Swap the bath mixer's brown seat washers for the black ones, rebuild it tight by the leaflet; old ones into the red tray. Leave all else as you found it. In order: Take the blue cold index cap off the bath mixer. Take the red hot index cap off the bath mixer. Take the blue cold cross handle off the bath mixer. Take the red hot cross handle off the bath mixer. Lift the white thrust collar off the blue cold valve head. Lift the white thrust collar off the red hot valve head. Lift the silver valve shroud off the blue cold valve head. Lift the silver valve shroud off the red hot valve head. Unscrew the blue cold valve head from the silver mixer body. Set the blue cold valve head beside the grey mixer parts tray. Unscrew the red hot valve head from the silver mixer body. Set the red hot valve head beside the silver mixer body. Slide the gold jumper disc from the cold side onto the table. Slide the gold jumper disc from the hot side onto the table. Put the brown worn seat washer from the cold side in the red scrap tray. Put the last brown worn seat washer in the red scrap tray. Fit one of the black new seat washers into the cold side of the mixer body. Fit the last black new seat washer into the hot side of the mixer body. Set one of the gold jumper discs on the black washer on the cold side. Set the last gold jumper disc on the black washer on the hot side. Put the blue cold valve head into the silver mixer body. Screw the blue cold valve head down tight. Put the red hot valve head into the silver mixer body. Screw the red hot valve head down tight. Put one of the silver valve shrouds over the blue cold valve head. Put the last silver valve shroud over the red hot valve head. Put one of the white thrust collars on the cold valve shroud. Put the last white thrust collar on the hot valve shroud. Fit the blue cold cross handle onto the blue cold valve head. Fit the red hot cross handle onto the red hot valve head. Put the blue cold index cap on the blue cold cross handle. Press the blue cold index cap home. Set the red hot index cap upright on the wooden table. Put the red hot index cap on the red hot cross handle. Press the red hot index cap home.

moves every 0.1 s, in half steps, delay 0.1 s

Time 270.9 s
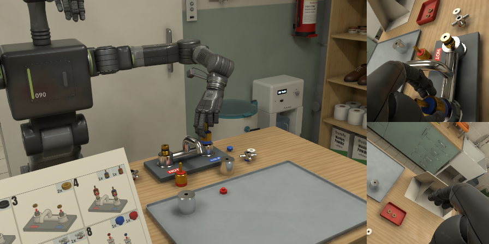C520 R429516500500600500546500411096t515488623i521606624m504606625r487607622l472604602e350507508 L513612536500600500544500590029t521475624i525434624m507428625r490457555l478459551e502563629

L489426481500488500500i499491501m499498500r500501504l500501504e502480489
Re499496502 L482444469500482500500r500503504l500501503e501478484
L474472456500474500500t499501501r500501505l501501504
L470494444501466498500
L467506438501464498500r500499503l501500503
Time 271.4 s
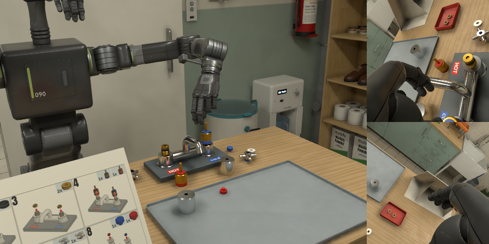C520 R429516500500600500546500411096t515488623i521606624m504606625r487607622l472604602e349507508 L510599528500600500529500596042t515482624i524425625m506424625r490460563l479461557e503558626

L463510435500464500500r500500502
L462512437500464500500r500500501
L462512437500462500500e500480450
L465510436498462499500e497474446
L465510436498462499500
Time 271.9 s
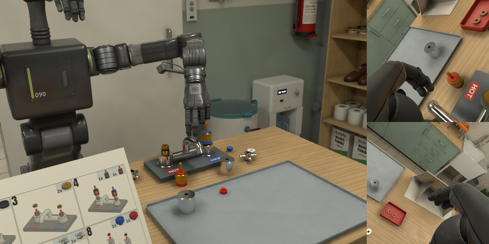C520 R429516500500600500546500411096t515488623i521606624m504606625r487607622l472604602e349507508 L501603511499600501496499600042t515481625i524425625m506424625r490460566l479461559e504555614

L465512436498462499500
L464516438500464500500
L471530450500470500500
L476542460500476500500
L485542478498484499500
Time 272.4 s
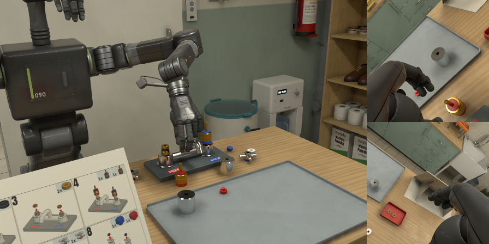C520 R429516499500600500546500411096t515488623i521606624m504606625r487607622l472604602e350507508 L494609496500600501467499594042t515481625i524425625m506424625r490460566l479461559e502551597

L491532492
L496518499
L497506501500500500500
hold
hold
L497512501
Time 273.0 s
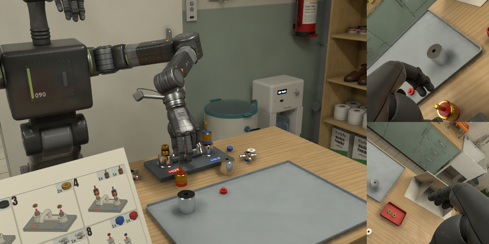C520 R429515500500600500546500411096t515488623i521606624m504606625r487607622l472604602e350507509 L493615494500600500462500593042t515481625i524425625m506424625r490460566l479461559e501553592

L499528502
L499552502e499514490
L499564502
L497558501
L497542501t500497499i500502500m500502500
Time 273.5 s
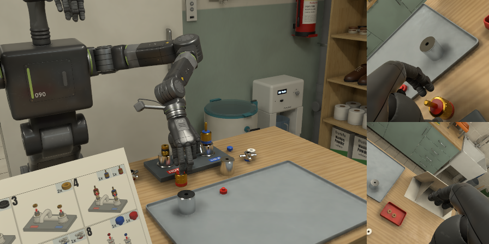C520 R429515500500600500547500411096t515488623i521606624m504606625r487607622l472604602e350507509 L493624494500600500462500593042t515481625i524425625m506424625r490460566l479461559e501556591

L497518501t500491499i500508500m500508500
L497504501t500488500i500511500m500511500
Lt500490500i500512500m500512500
L497498501501498498500t500497499i500501499m500501499
Lt501485496i498505498m500505497r500499498l500500498
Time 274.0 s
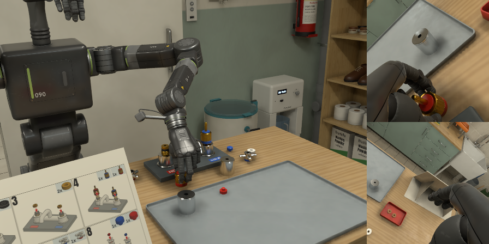C520 R429515500500600500546500411096t515488623i521606624m504606625r487607622l472604602e349507508 L493630494500600500462500593028t515476625i524432626m506432626r490460566l479461559e501559590

Lt503474491i498510496m500510495r500500497
L497492501t503472490i498512496m500512495r500500497l501500497
L497486501t503471490i498515496m499515495r500500497
L497478501r500500497l501499498
L497476501r500500497l500500498
